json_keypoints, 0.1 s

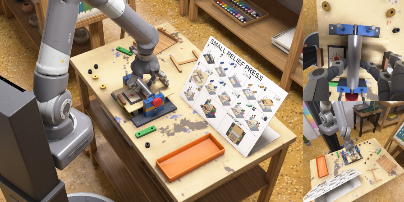R 495 -56 102, 4 10 -99, 92 -38 0, 29, tips 0 -27 175, 30 94 176, 0 25 177, -30 95 176. Base. Camera -530 -834 1305, 57 41 -71, 58 -81 0
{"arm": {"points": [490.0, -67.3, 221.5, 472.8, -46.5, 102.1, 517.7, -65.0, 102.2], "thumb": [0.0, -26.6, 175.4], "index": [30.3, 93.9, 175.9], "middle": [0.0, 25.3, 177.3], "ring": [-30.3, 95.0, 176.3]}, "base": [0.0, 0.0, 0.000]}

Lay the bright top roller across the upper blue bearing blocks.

{"arm": {"points": [489.9, -67.2, 219.4, 479.7, -49.3, 100.0, 510.9, -62.1, 100.1], "thumb": [0.0, -0.1, 164.5], "index": [30.3, 94.0, 175.9], "middle": [0.0, -13.8, 158.3], "ring": [-30.3, 95.5, 176.2]}, "base": [0.0, 0.0, -0.001]}
